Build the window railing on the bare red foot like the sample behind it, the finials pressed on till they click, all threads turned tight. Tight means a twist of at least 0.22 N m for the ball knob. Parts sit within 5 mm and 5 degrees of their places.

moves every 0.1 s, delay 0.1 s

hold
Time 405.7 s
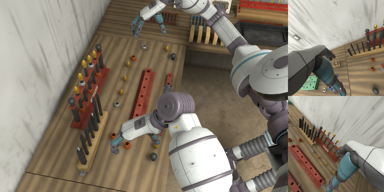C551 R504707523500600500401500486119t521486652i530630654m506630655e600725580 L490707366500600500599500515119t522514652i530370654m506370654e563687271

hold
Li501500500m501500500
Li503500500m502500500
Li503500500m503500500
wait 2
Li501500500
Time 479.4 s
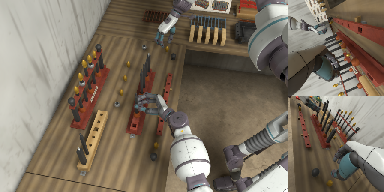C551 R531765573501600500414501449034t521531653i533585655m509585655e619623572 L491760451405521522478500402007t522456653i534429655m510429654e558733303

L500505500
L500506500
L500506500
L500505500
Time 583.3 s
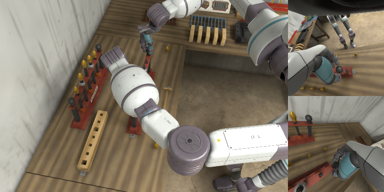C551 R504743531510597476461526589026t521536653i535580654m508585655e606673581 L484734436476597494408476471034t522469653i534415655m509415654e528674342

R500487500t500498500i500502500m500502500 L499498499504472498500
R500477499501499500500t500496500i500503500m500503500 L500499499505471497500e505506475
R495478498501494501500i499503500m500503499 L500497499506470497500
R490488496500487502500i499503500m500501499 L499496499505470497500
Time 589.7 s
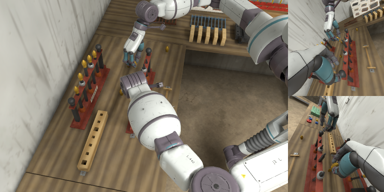C551 R488729494500600501430501429011t521543653i535574655m509574655e597686578 L484730435500600500532500405034t522469653i534415655m509415654e538668308

R517478473499508500500
R511493481499506500500
R506504490499504500500
R503506496
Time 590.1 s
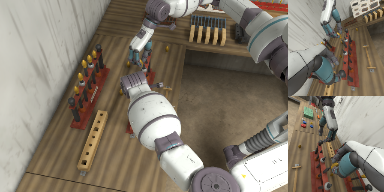C551 R494721484499600500422500437011t521543653i535574655m509574655e596686578 L484730435500600500532500405034t522469653i534415655m509415654e538668308

hold
R500500500
L500500500
R500501500
R500504500
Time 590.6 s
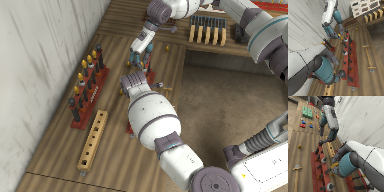C551 R495722484499600500422499438011t521543653i535574655m509574655e596686578 L484730435500600500532500405034t522469653i534415655m509415654e538668308

R500507501t503517494i497489496
R500507501501499500500
R500506500
R500505499
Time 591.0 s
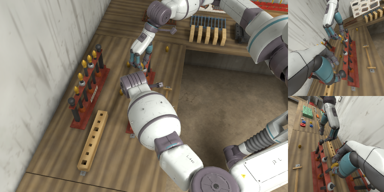C551 R495725484500600500422500437011t521542653i534573655m509574655e597686578 L484730436500600500532500405034t522469653i534415655m509415654e538668308

R500505500
hold
hold
hold
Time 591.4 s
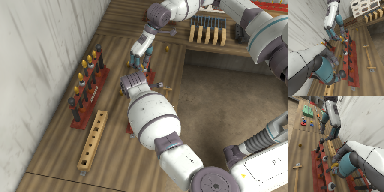C551 R495727484500600500423500437011t521542653i534573655m509574655e597686578 L484730436500600500532500405034t522469653i534415655m509415654e538668308

hold
R500502500t504521493i497488496m499490496
R500504500t505529489i497484494m499486494
R500506500t505530488i497483493m499486493
R500508500
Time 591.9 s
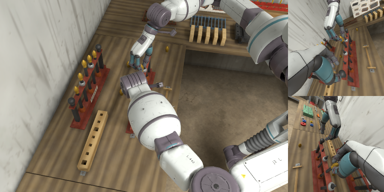C551 R495727484499600500423500437011t521543653i534573655m509573654e597686578 L484730435500600500532500405034t522469653i534415655m509415654e538668308

R500510500t505530488
R500512500
R500514500
R500515501500500499500
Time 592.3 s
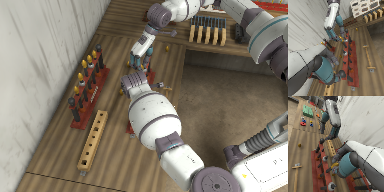C551 R495728484498600500422499437010t521543652i535573654m509573654e597686578 L485730435500600500532500405034t522469653i534415655m509415654e538668308

R499515501
hold
hold
R499508500t503523492i497488496m499489495 Li500502500m500501500
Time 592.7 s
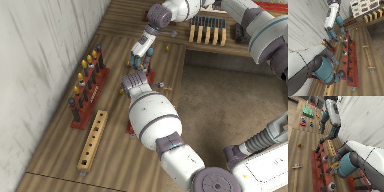C551 R495728484498600500422498437010t521543652i535573654m509573654e598686579 L485730435500600500532500405034t522469653i534415655m509415654e538668308

R500502500500500499500t501508498i499496499m500496499 Lt499496500i500505500m500504500
R499501500t500499500i500501500m500500499 Lm500504500
Rm500501500 Lt499500500i500501500m499500500
R500501500 Lt501491498i499506499m499504499
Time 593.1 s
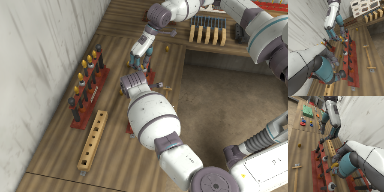C551 R494728484499600500422499437014t521541653i535575655m509575654e597686579 L484730435500600500532500405027t521466653i534419655m509418654e538668308

R500499500t500500499i500501500m500501500 Lt500501500i499500500m500501500
R500488500t500498500i500503500m500503500 Lt501497499i499503499
R501476502500501500500t500495500i499506500m500506500 L499501503t501488497i499506498m500506498
R504474508500503500500 L495501514t500501501i501499500m500500501
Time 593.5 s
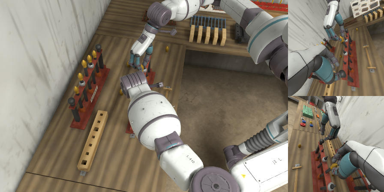C551 R495723484499600500422499437019t521539652i535578655m509578654e597685579 L484730436500600500532500405019t522461652i533423654m509420654e538668309

R507480516500506500500i499503500 L491504528m500499501
R512489528500510500500 L488512539
R517497539500513499500e546440509 L486521545e484509544
R522505545500515499500e554432505 L486528544e486512544
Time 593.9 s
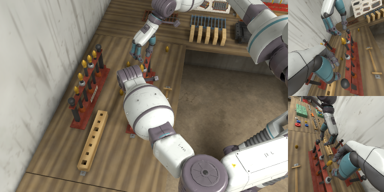C551 R499717495499600501414500448025t521536653i534581655m509581654e609668582 L479735450501600500531499405024t521464653i534420654m509420655e532671323

R523509547500515500500t501500501e555434499 L488533540e488518544
R525515548500515500500e552440494 L488538539e491523542
R526520550500516500500e548449490 L487541540e493525545
R527524551500517500500 L486543543500500500500e495527548
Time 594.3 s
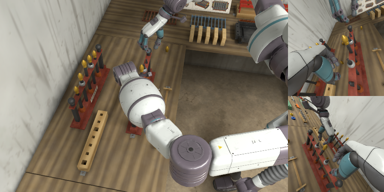C551 R510723515500600501405500469025t521536653i534581655m509581654e631643580 L474750467501600499531499405024t521464653i534420654m509420655e528680342

R527527551500517500500 L486543545e498535551
R525529551500517499500 L486542543e503542550
R522532550500517499500 L487540540
R520534549500517500500 L489534534
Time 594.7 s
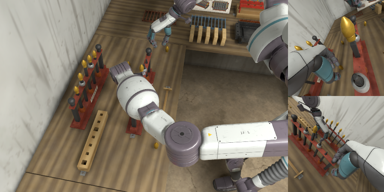C551 R521735537500600500400500494025t521536654i534581655m509581654e644632576 L468767485502600499531498405024t521464653i534420654m509420655e529696364

R518536549501517500500 L492526526
R516537548501517499500e511514504 L495515516
R515538547501517499500 L497506507
R513539547501517500500 L499502501
